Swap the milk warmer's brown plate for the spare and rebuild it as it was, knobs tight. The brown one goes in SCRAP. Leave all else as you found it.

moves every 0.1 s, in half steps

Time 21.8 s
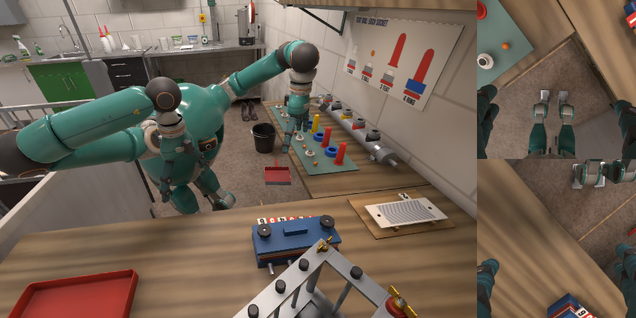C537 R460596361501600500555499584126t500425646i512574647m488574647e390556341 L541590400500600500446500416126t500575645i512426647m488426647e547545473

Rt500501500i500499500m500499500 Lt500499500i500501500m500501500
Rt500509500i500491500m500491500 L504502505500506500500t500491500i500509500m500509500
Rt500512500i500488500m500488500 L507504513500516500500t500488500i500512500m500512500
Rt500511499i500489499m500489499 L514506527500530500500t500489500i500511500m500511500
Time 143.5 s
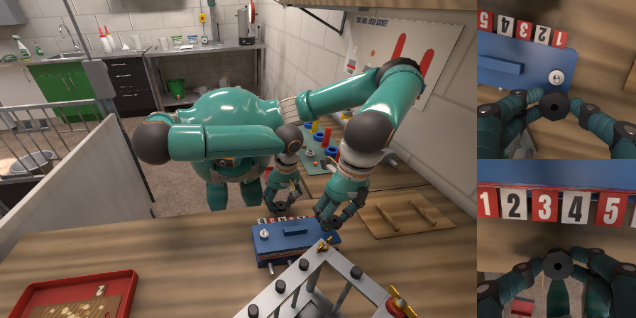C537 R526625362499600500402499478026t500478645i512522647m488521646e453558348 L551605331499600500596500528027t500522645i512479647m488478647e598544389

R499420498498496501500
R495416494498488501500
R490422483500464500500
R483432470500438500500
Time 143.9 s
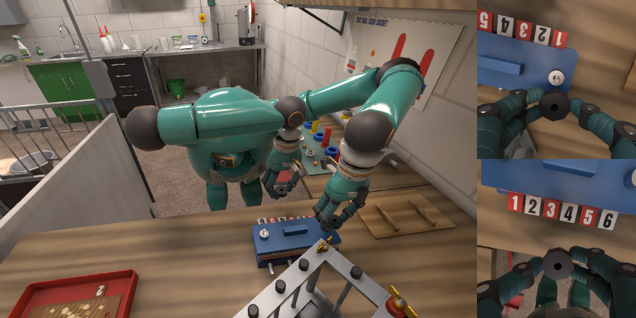C537 R525608359499600500408499460026t500478645i512522647m488521646e451551351 L551605331499600500596500528027t500522645i512479647m488478647e598544389

R477454458499416498500
R473474448499400498500e472516485
R470490445497392500500e471522484
R471500447497390500500e473528483
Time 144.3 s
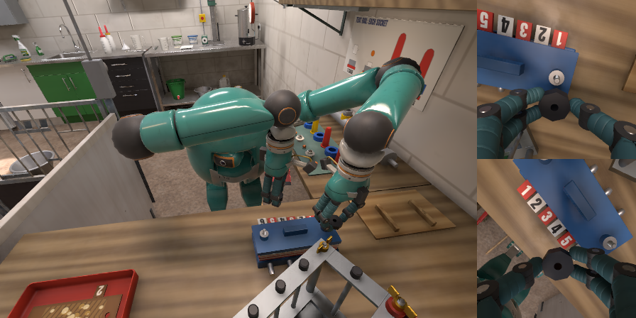C537 R519603348500600499460499408026t500478645i512522647m488521646e445554348 L551605331499600500596500528027t500522645i512479647m488478647e598544389

R471508447498390501500e476532483
R471510447498392501500e477532485
R471510447497392500500e475530486
R471508447499392498500e476528488
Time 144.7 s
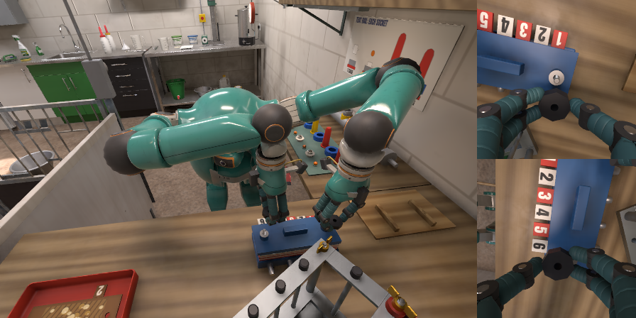C537 R513604338500600499530499405026t500478645i512522647m488521646e440561345 L551605331499600500596500528027t500522645i512479647m488478647e598544389

R471508449499394498500e477526489
R474510454497404500500e480522492
R481506464498428501500
R489504478498454501500
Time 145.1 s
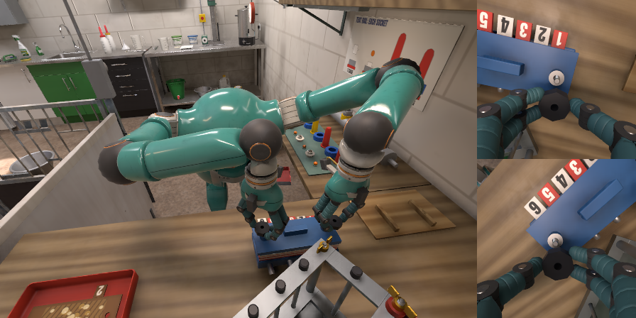C537 R507606327501600500586499448026t500478645i512522647m488521646e436566343 L551605331500600500596500528027t500522645i512479647m488478647e598545389

R496500491498478501500
R499500498500494500500
hold
hold
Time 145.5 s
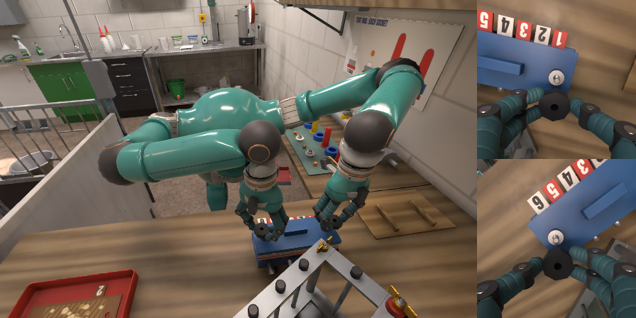C537 R507606327501600500589499454026t500478645i512522647m488521646e436566343 L551605331499600500596500528027t500522645i512479647m488478647e598545389

R502504503500496500500 L499502506500496500500
R504506509498490501500 L498506511500490500500
R509508516498486501500m500494499 L497508517500486500500
R511508519500484500500 L495508521500484500500
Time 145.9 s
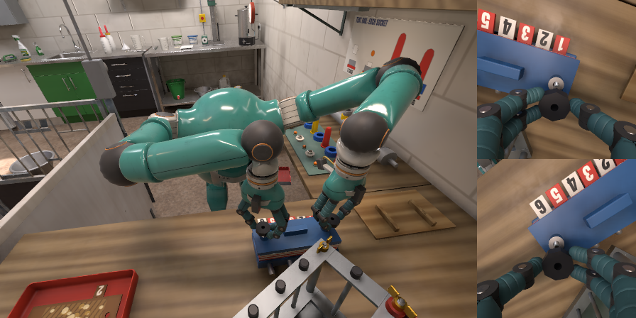C537 R508608329500600499592499461027t500478645i512522647m488522646e436567342 L551606333500600500594500535027t500522645i512479647m488478647e599545390

R508508519500484500500 L494506519500484500500
R507508513500488500500 L495506514500488500500
R505508506 L497506507
R501508502 L501508502
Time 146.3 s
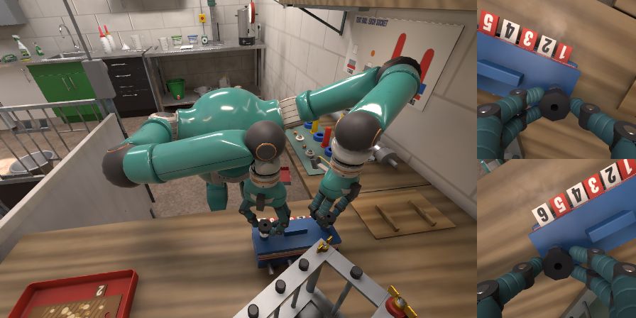C537 R510609331500600499595499468027t500478645i512522647m488522646e437568342 L550608336500600500591500542027t500522645i512479647m488478647e600544392

R500510500 L500510500
R500512500 L500512500e497496500
R500512500 L500512500
R500512500 L500508500
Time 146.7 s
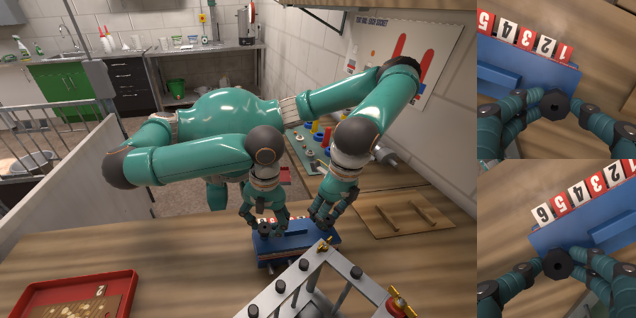C537 R509612331500600499595499467026t500478645i512522647m488521646e437569342 L550610336500600500591500542026t500522645i512479647m488478647e600544392

R500508500 L501506502
L500502500
hold
hold
R501502502501540502500 L502502499500540500500
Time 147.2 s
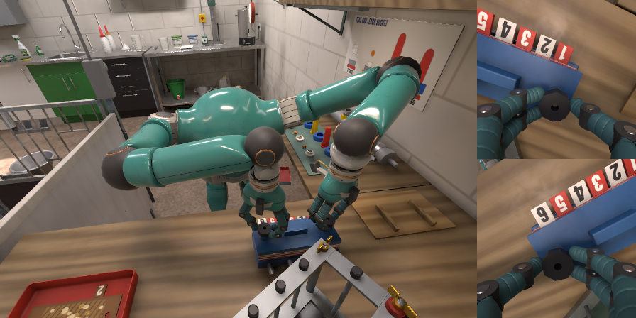C537 R509612331501600499595499467026t500478645i512522647m488521646e437569342 L550611336499600500591500542026t500522645i512479647m488478647e600544392

R501502502501582502500 L502502499500584500500
R501502502502606499500 L500502497500606500500
R501502502502616499500 L500502497500614500500e505514494
R501502502503620500500 L499502498498618501500
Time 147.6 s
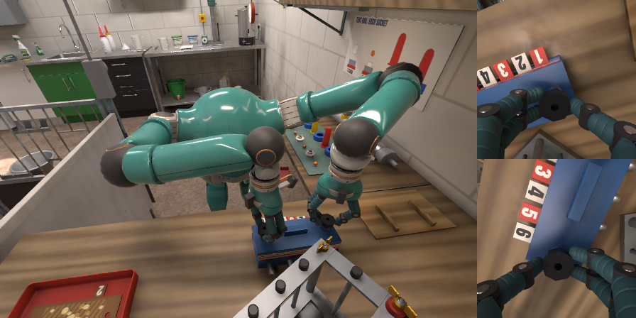C537 R509612331500600499539499408026t500478645i512522647m488522646e436568342 L550611336500600500592500460026t500522645i512479647m488478647e601548390

R503502500503622500500e502478506 L499502498498620501500
R503502500503618500500 L499502498500618500500e503512493
R501502502503620500500 L499502498500620500500
R501502502501620502500 L497502500500620500500
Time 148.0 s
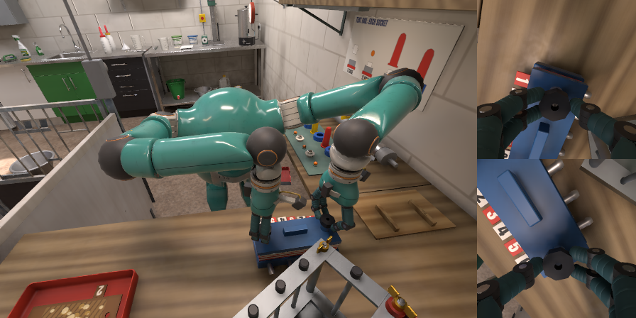C537 R510612331500600500453500412026t500478645i512522647m488522646e437563343 L550611335500600500526500404026t500522645i512479647m488478647e602551389

R503502500501620502500 L497502500500618500500e503512493
R501502502503620500500 L497502500501618502500
R501502502502620499500 L497502500501620502500e502510496
R501504502502618499500 L498502501498618501500
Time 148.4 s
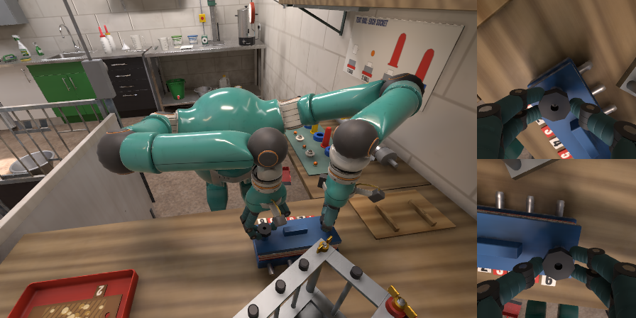C537 R510612331499600500404499470026t500478645i512522647m488522646e437560345 L549611335500600501451501413026t500522645i512479647m488478647e603553388

R501502502503620500500 L497502502498618501500
R501502502503620500500 L498502501500620500500e505512496
R501504502503618500500 L500502503500620500500
R501502502502620499500e500476510 L500502503501620502500
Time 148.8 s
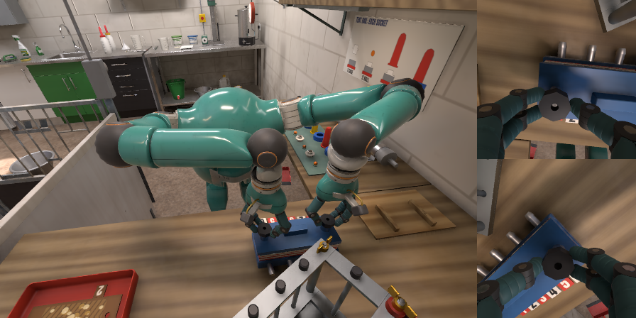C537 R510612331500600500423500564026t500478645i512522647m488521646e437557346 L549611335501600500400501494026t500522645i512479647m488478647e604556387

R501502502502620499500 L500502503501618502500e504510499
R501502502503620500500 L500502503500618503500
R501502502503620500500 L500502503498620501500
R502504503502620499500 L502502503500620500500e504510499
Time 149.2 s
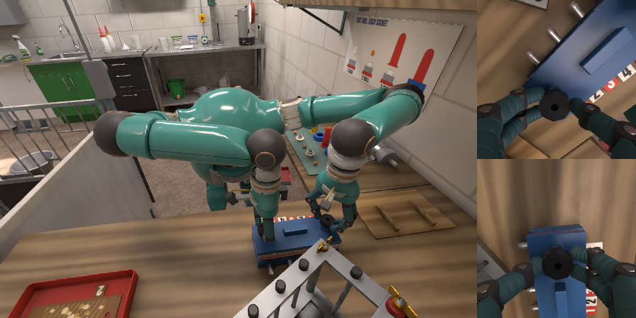C537 R509612330500600500503500600026t500478645i512522646m488521646e437552348 L549611336500600500433501574026t500522645i512479647m488478647e604559386

R502502503502618499500 L502502503501618502500
R502502503503618500500 L501502502501618502500
R502502503503618500500e506472515 L503502500501618502500e503510498
R502502503502612499500 L503502500500612500500
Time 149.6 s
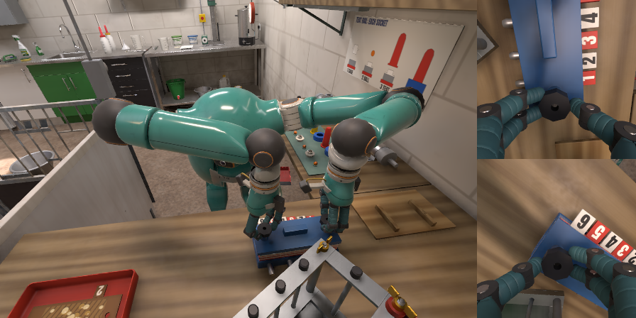C537 R509612331500600500578500562026t500477645i512521646m488521646e437546351 L549611336500600500514500599026t500522645i512479647m488478647e605561386

R502504503502598499500t500508498i500494498m500496499 L503504500500598500500t500492498i500505499m500507498
R502504503502562499500t500503499i500498499m500499499 L503504500500562500500t500497499i500502499m500502499
R504502502500520500500t500499500i500501500m500501500 L502502499501520502500t500501500i500499500m500499500
R503500500500468500500t500498500i500502500m500502500 L500500500500466500500t500502500i500498500m500498500
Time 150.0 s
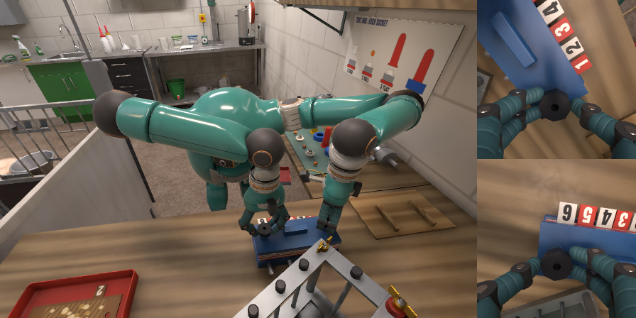C537 R509613331501600499595500530028t500476645i512522646m488521646e438543353 L550611336500600500549500587028t500523645i512478647m488477647e606563385

R502498499500424500500t500497500i500504500m500504500 L500500500500422500500t500503500i500497500m500497500e498488504
R500496497500398500500t500497500i500505500m500505500 L500498500502396499500t500504500i500496500m500496500
R502498499497386500500t500495500i500505500m500506500 L500498500502384499500t500505500i500494500m500495500
R502500499497382500500t500497500i500504500e496520488 L497500500500382500500t500504500i500495500m500496500e496484505
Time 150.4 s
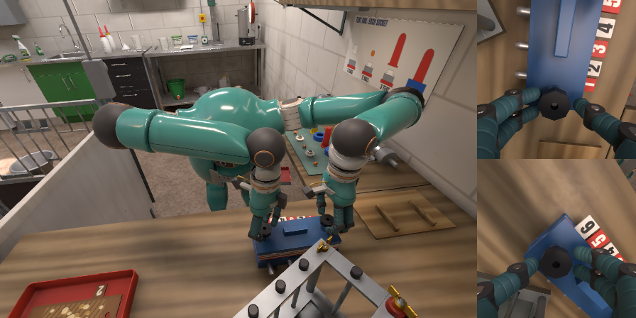C537 R510612331501600500544500590039t500471645i512527646m488527646e437548350 L550611336500600500469500595039t500528646i512473647m488472647e605561386

R500500500498380501500 L497500500499382498500m500498500
R503498500500382500500 L499498498499382498500i500499500
R503502500500382500500 L499500498500382500500e495486504
R502502499497380500500 L499500498500380500500
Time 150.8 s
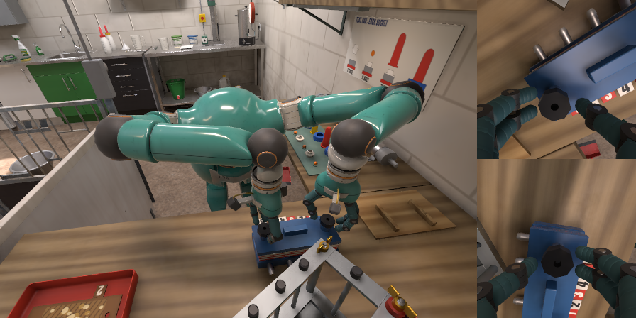C537 R510612331500600501458499591041t500470645i512529646m488529646e437553347 L549611336500600500407500537042t500530646i512471647m488471647e604558387

R501500502497382500500e500516493 L499500498500382500500
R500498503499382498500 L500500497500382500500
R501500502499382498500 L500500497502382499500
R501502502498380501500 L502500499502380499500e494488502
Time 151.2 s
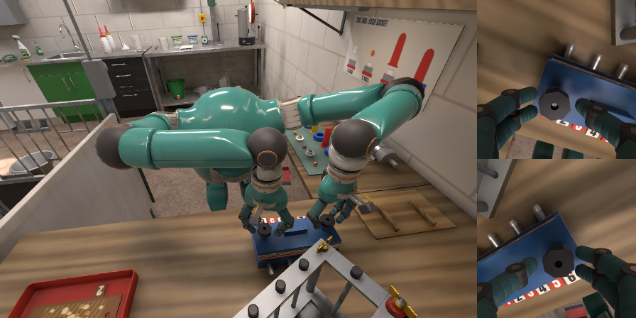C537 R510612331500600500403500524041t500470645i512529646m488529646e437558345 L549611335500600501413500451042t500530646i512471647m488471647e603556387

R501500502498382501500 L502500499499380498500
R500500503497382500500e499512496 L502500499499380498500
R500500503499382498500 L502500499500382500500e495482506
R498500501500380500500 L502500499502382499500
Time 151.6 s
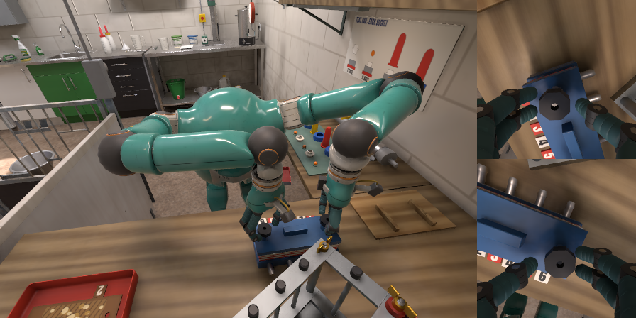C537 R510612332499600500420500440041t500470645i512529646m488529646e437561344 L550611335500600500484500401042t500530646i512471647m488471647e603552388

R498502501498380501500 L503500500502382499500
R498500501497382500500 L503500500500382500500
R498500501499382498500 L501500502500382500500e496484508
R497500500500382500500 L501500502502382499500
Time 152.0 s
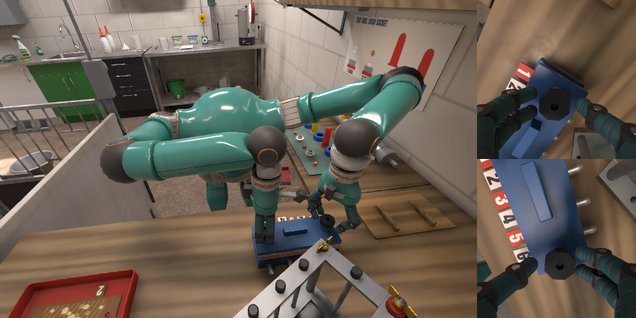C537 R510612332500600500497500400041t500470645i512529646m488529646e437565343 L550611335500600500567500426042t500530646i512471647m488471647e602550389

R497500500498382501500e496510498 L501500502502380499500
R499500498497382500500 L501500502500382497500
R499500498499382498500 L501500502499384498500
R497500500500390500500 L498500501500390500500e493482507
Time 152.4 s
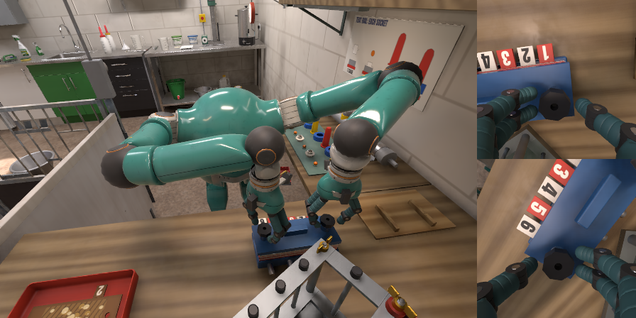C537 R509612331500600500575500434041t500470645i512529646m488529646e437568342 L550611336500600500600500504042t500530646i512471647m488471647e601547390

R499500498498404501500t500504500i500496500m500496500 L498500501500402500500t500496500i500505500m500505500
R500500500498438501500t500512500i500488500m500488500 L500500500500438500500t500488500i500513500m500512500
R500502500500472500500t500512500 L501502502500474500500t500488500m500512500
Rt500505500i500496500m500496500 L500500500500492500500t500498499i500502499m500502499
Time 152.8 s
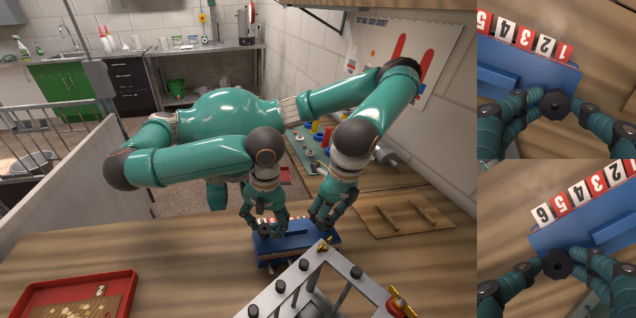C537 R509612331500600500595500467027t500477646i512522647m488523647e437570342 L550611336500600500591500541028t500523646i512479648m488477648e600545391

Rt500501498i500501499m500499499 Lt500497498i500502498m500503498
Rt500505497i500498498m500496498 Lt500492496i500505497m500507497
Rt500509496i500494497m500493497 Lt500490497i500507498m500508498
R500500500500508500500t500508497i500494498 L500498500500508500500m500508498
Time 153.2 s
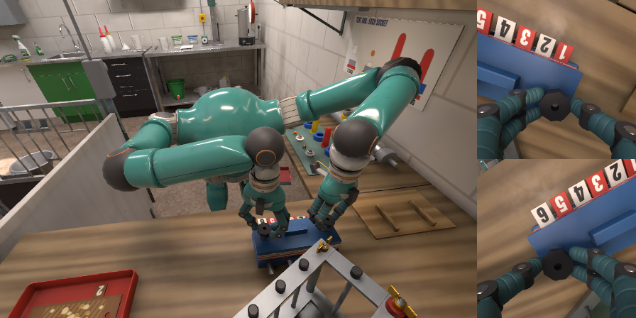C537 R509612331500600500594500467027t500478645i512522646m488523646e437570342 L550611336500600500591500541027t500522645i512479646m488477646e600545391

R500500500500542500500t500510497i500493499m500492498 L502498499500542500500t500490497i500508498m500509497
R501498502500580500500 L502498499500580500500
R501498502501604502500t500506499i500496500m500494499e498482504 L502498499500604500500e505512496
R501500502503614500500i500496499 L500498497498614501500
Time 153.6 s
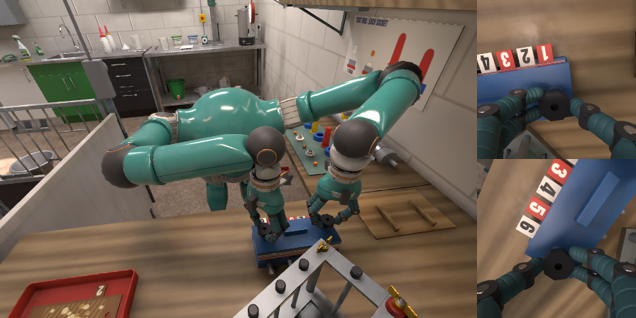C537 R509612331500600499566500425027t500478645i512522646m488523646e437568342 L550611336500600500600500491027t500522645i512479646m488478646e601547390

R501500502502618499500 L499498498498618501500
R501500502502620499500m500493498 L499498498500620500500e504510495
R501500502503618500500t500508497i500494498m500492498 L499498498500618500500
R501500502503618500500i500493498m500491498 L499498498501618502500
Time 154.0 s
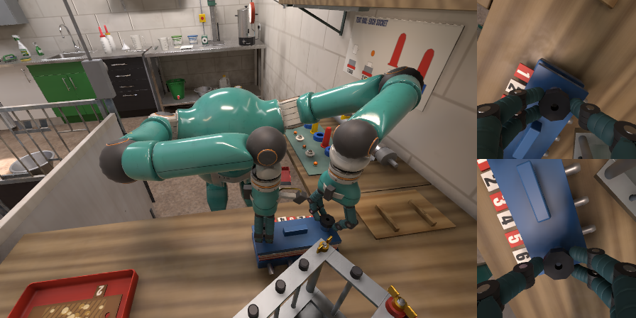C537 R510612331500600500484500401027t500478645i512522646m488523646e437565343 L550611335500600500556500417027t500522645i512479646m488477646e602550389

R501500502503620500500t500509497 L499498498501620502500
R501500502503620500500e502478506 L497498500498620501500e502510496
R501500502503618500500i500492498 L498498501498618501500
R501500502503618500500 L498498501498618501500
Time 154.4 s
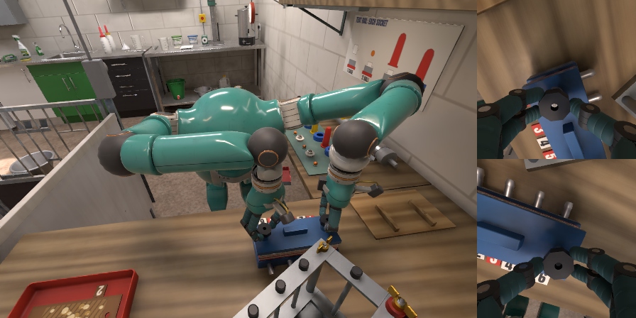C537 R510612331499600500408500461026t500479645i512522646m488523646e437561344 L549611335500600500461500408026t500522645i512479646m488477646e603553388

R501500502503618500500 L498498501500618500500e502508496
R501500502502618499500 L498498501500618500500
R501500502500618500500 L498498501501618502500
R501500502503618500500 L500498503500618503500e504510499
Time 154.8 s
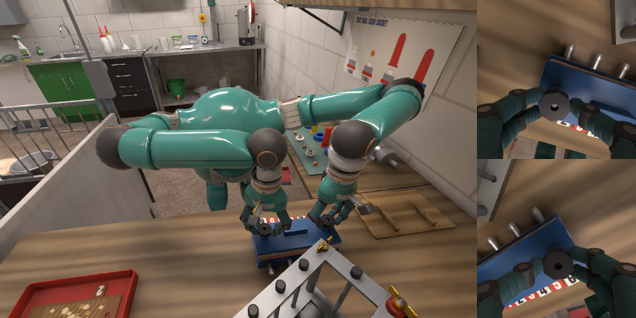C537 R510612330500600500407500537026t500478645i512522646m488522646e437558345 L549611335500600500407501462026t500522645i512479646m488477646e603556387

R502500503503618500500 L500498503498620501500
R502500503502620499500e498474511 L500498503500620500500
R502500503502620499500 L500498503501620502500
R502500503502618499500 L501498502500618503500
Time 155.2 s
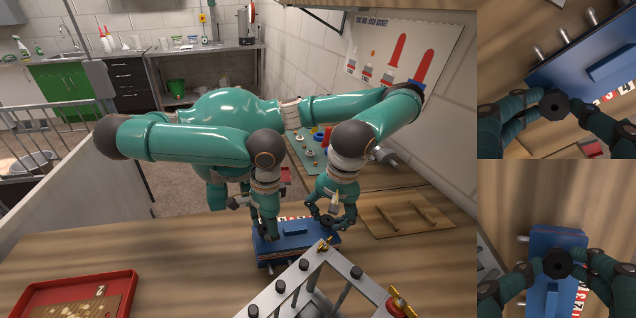C537 R509612330500600501482499598026t500478645i512521646m488522646e437553347 L549611336500600500419500558026t500522645i512479646m488477646e604559386

R502500503502618499500 L501498502498618501500e504510499
R502500503502618499500 L501498502500618500500
R502500503501618502500 L501498502500620500500e502506499
R502500503503618500500 L503498500501618502500
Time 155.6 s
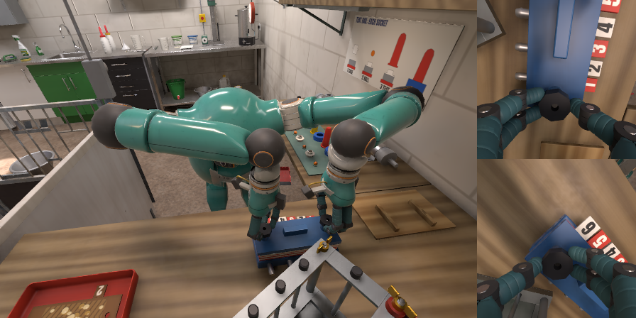C537 R509612331500600500565500576026t500478645i512521646m488522646e437548350 L549611336500600500494500600026t500522645i512479646m488478646e605561386

R502500503502612499500 L503498500500612500500
R501500502500598500500t500508498i500496499m500495499e507472517 L503498500500598500500t500493498i500506499m500507499
R503500500500562500500t500503499i500499499m500498499 L503498500500562500500t500497499i500502499m500502499
Rt500499500i500501500m500501500 Lt500501500i500499500m500499500
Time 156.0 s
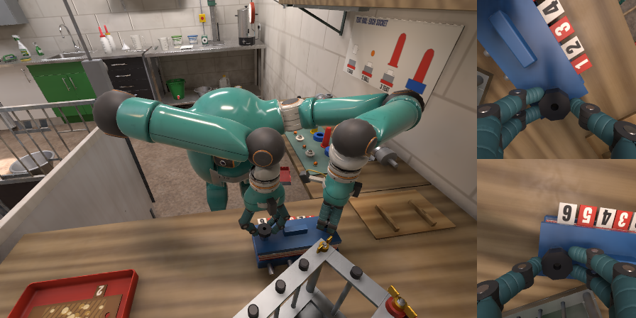C537 R509612331500600500596500528028t500477645i512521646m488522646e438543353 L550611336500600500550500587028t500522645i512478647m488477647e606563385

R502500499500488500500t500498500i500502500m500502500 L500500500500488500500t500502500i500498500m500498500
R502500499500460500500t500497500i500504500m500504500 L500500500500460500500t500503500i500497500m500497500
R502502499500426500500t500496500i500505500m500505500 L500500500500426500500t500504500i500496500m500496500e498488504
R500500500499398498500t500495500i500505500m500505500 L498500501502398499500t500505500i500494500m500495500
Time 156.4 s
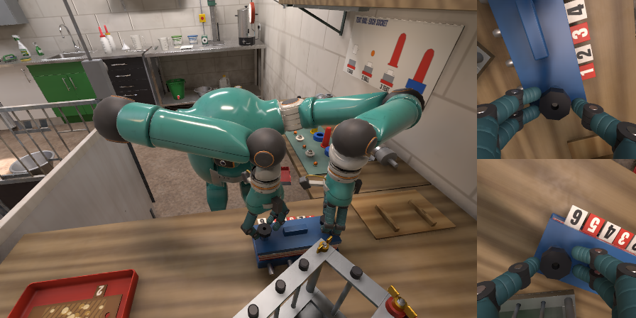C537 R510613331500600500577500563036t500472646i512526646m488526647e438545351 L550611336500600500512500599036t500526645i512474647m488473647e605562386

R500500497499384498500t500495500i500504500 L497500500502384499500t500504500m500497500
R500500497498382501500t500498500 L497500500500382500500t500503500e497488502
R502500499498382501500 L499500498499382498500i500499500
R503500500499382498500 L500500500499380498500e496484505
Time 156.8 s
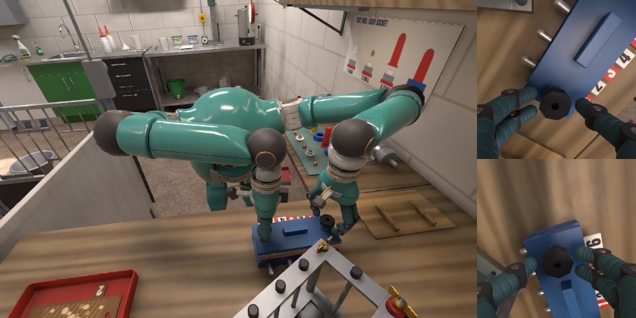C537 R510612331500600501499499600042t500469646i512528646m488529647e437551348 L549611336500600500430500572042t500530645i512471647m488471647e605560386

R503502500499382498500e497518492 L499502498500380500500
R501500502497384500500 L499500498500382500500
R501498502497382500500 L499500498500382500500
R501502502498382501500 L499500498500382500500e495486504
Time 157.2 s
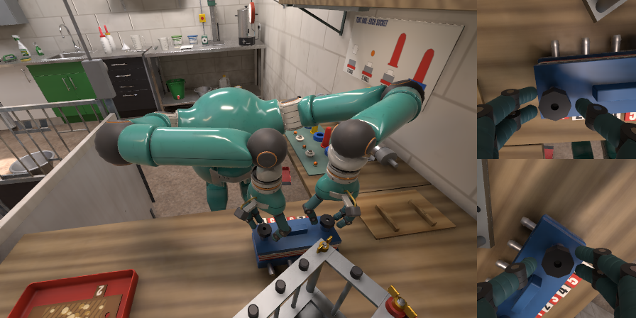C537 R510612331500600500423500563042t500469646i512529646m488529647e437556346 L549611336500600500400500491042t500530645i512471647m488471647e604557387

R501500502498382501500 L500500497502382499500
R501500502499382498500 L502498499502382499500
R501500502499382498500 L502500499499382498500e496486505
R500500503497382500500 L502500499499382498500
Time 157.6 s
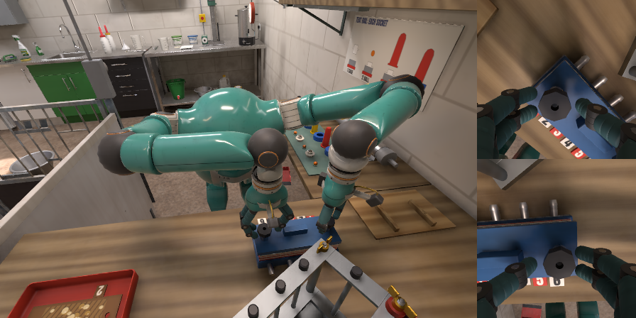C537 R510612331500600500400500491042t500469646i512529646m488529647e437561344 L549611335500600500436500424042t500530645i512471647m488471647e603554388

R500500503497382500500e502510496 L502500499500382500500
R498502501498382501500 L502500499502382499500
R498500501498382501500 L502500499502382499500e495482506
R498500501500382500500 L503500500500380500500
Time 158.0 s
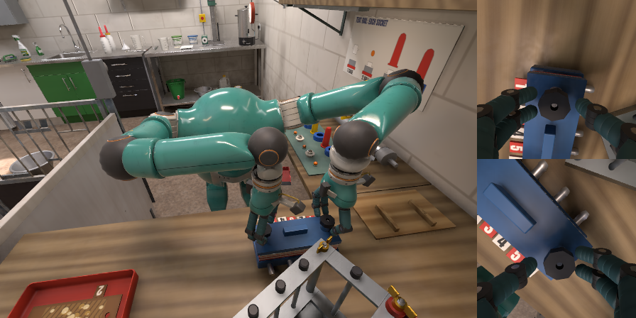C537 R510612332499600500454499411042t500469646i512529646m488529647e437564343 L550611335500600500530500405042t500530645i512471647m488471647e602551388

R498500501499384498500 L501498502499382498500
R497500500499382498500 L501500502502382499500
R496500498498382501500e498510497 L501500502502382499500e495484506
R499500498498382501500 L501500502500382500500
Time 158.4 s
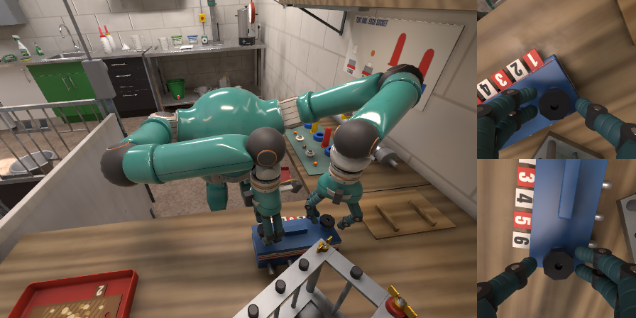C537 R510612331500600499540500408042t500469646i512529646m488529647e437567342 L550611335500600500593500463042t500530645i512471647m488471647e601548390

R497500500497382500500 L500500503500382500500
R499500498499388498500 L501500502502386499500e492484506
R499500498500412500500 L501500502502412499500
R500500500500442500500t500504500i500497500m500496500 L498500501500442500500t500496500i500505500m500504500
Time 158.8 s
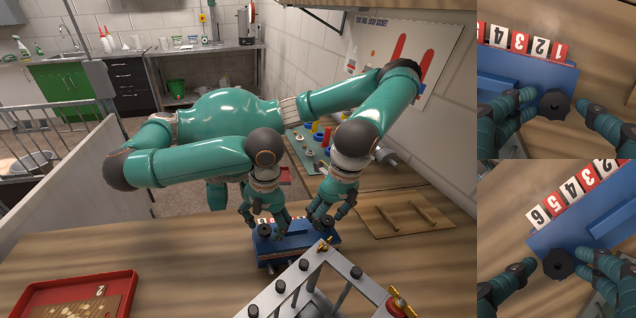C537 R509612331500600500589500454042t500469646i512529646m488529647e437570342 L550611336500600500595500531042t500530645i512471647m488471647e600545391

R500500500500468500500t500512500i500489500m500488500 L500500500500468500500t500488500i500512500m500512500
R500500500500486500500t500512500i500489500m500488500 L500500500500484500500t500488500i500512500m500512500
R500500500500494500500t500508500i500489500m500493500 Lt500497500i500501500m500501500
Rt500501499i500501500m500498499 Lt500499498i500502498m500502498
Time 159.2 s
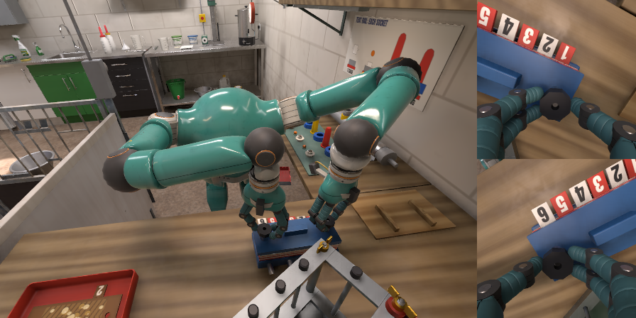C537 R509612331501600500595499469027t500477647i512521647m488523648e437571342 L550611336499600500589500546029t500523646i512477647m488477647e600545391

Rt500505497i500499498m500495497 Lt500494497i500505497m500505497
Rt500509495i500496497m500492496 Lt500491496i500508497m500508497
R500500500500508500500t500509496 L500500500499508498500t500492497
R501498502500542500500t500510497i500493499m500490498 L500498500500542500500t500491497i500508498m500508498
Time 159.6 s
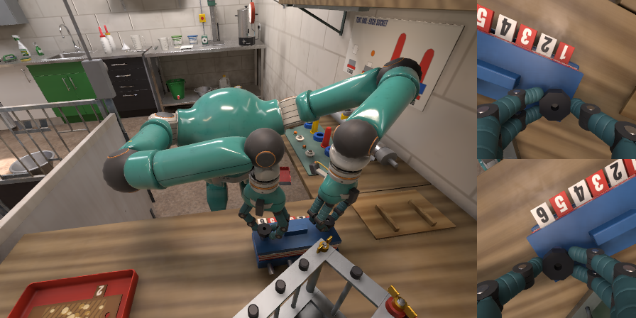C537 R509613331500600500593500463026t500478645i512521646m488523646e437571342 L550611336500600500592500540027t500522644i512478646m488478646e600545391

R501498502500580500500i500494499m500490498e498482504 L500498500500580500500
R501498502501604502500 L502498499500604500500
R501500502501614502500 L500498500498614501500e505512496
R501500502502618499500 L499500498498618501500
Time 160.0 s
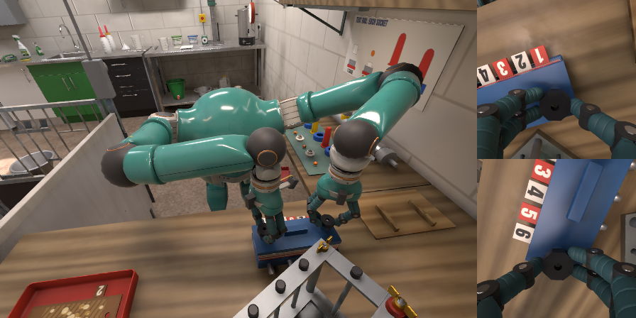C537 R510613331500600499540500408026t500478645i512521646m488523647e437567342 L550611335500600500593500463027t500522644i512478646m488478646e601548390

R501500502502618499500 L499498498500618500500
R501500502503620500500 L499498498500618500500e503512493
R501500502503620500500 L499500498500618500500
R501500502503620500500 L499498498498620501500
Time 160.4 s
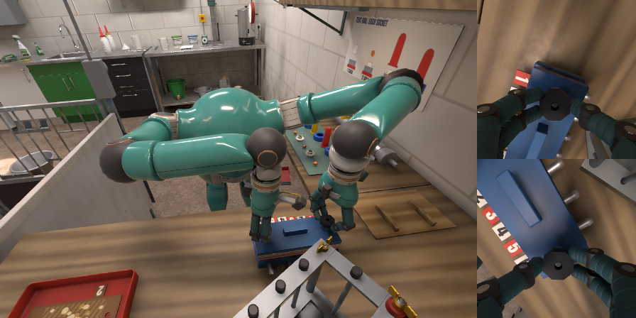C537 R510613331500600500453499412026t500479645i512521646m488523647e437565343 L550611335500600500530500405027t500522644i512478646m488478646e602551389

R503500500503618500500e502480506 L497498500500618503500e504512495
R503500500503618500500 L498500501501618502500
R501500502502618499500 L498500501500620500500
R501500502502618499500 L498498501498618501500e502510496
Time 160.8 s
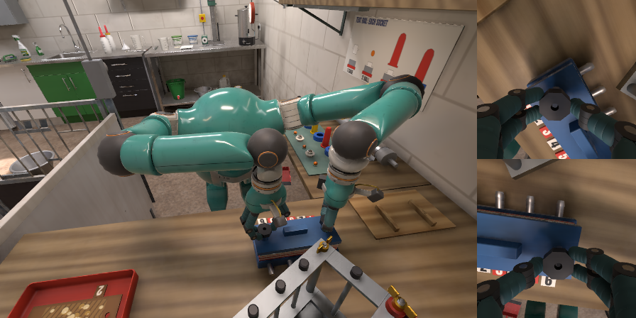C537 R510613331500600500402500480026t500479645i512521646m488523647e437561344 L549611335500600500445500416027t500522644i512478646m488478646e603554387

R501500502503618500500 L498498501498618501500
R501500502503620500500 L498498501498620501500
R501500502502618499500e500476510 L498500501500620500500e502508496
R501500502502618499500 L500498503500618500500
